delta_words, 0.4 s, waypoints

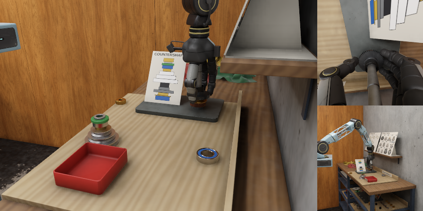R 122 289 850, 2 100 4, 44 -4 90, 69, tips 0 -44 176, 30 36 177, 0 48 178, -30 38 178. Camera 373, -1 37 93, 100 2 0

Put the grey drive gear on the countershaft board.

R left 6 up 159 away 2 ccw 2 close 15t500518496i500495499m500485498r500493499
